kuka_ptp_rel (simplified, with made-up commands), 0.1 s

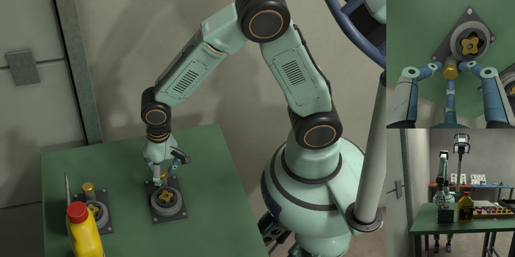R joints 10 14 124 2 36 -20, 373 -69 69, 0 0 -100, 99 14 0, 39, tips 0 -28 147, 24 14 147, -23 14 147. Torso joints 291. Base. Camera 507 820 1172, -17 -67 -72, -97 25 -1

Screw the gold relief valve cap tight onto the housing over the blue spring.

PTP_REL {A1 -0.02, A2 -0.05, A3 0.04, A4 -0.03, A5 0.02, A6 -12.11}
